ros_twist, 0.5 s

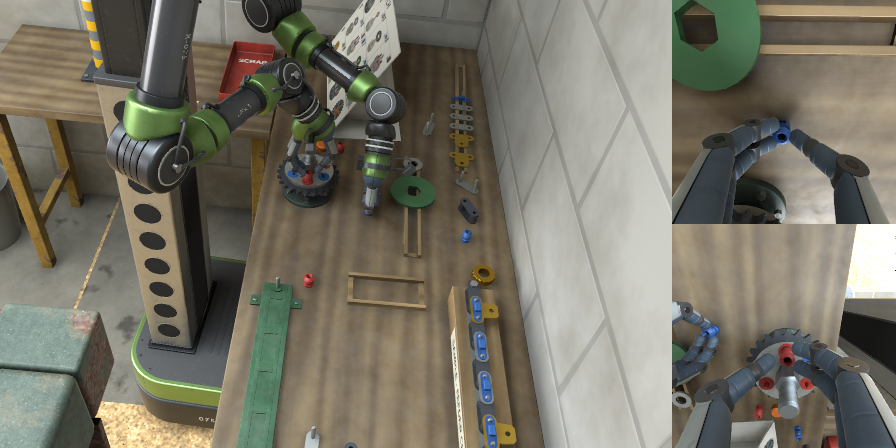R 233 -42 940, 0 0 -100, -99 -15 0, 18, tips 0 -18 145, 12 17 147, -12 17 147. L 374 -38 851, 1 0 -100, -5 -100 0, 11, tips 0 14 145, 12 -14 146, -12 -15 147. Base. Camera 341 -1113 1894, -2 69 -72, 99 12 8

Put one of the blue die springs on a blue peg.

right_twist: {linear: {x: 0.037, y: -0.239, z: -0.025}, angular: {x: 0.00, y: -0.01, z: -0.75}}
right_gripper: {position: 0.018}
right_thumb: {thumb_x: 0.000, thumb_y: 0.000, thumb_z: 0.000}
right_index: {index_x: 0.000, index_y: 0.000, index_z: 0.000}
right_middle: {middle_x: 0.000, middle_y: 0.000, middle_z: 0.000}
left_twist: {linear: {x: -0.072, y: 0.017, z: 0.116}, angular: {x: 0.01, y: 0.01, z: -0.27}}
left_gripper: {position: 0.000}
left_thumb: {thumb_x: 0.000, thumb_y: -0.003, thumb_z: 0.000}
left_index: {index_x: 0.000, index_y: 0.000, index_z: 0.000}
left_middle: {middle_x: 0.000, middle_y: 0.002, middle_z: -0.001}
cmd_vel: {linear: {x: 0.000, y: 0.000}, angular: {z: 0.000}}
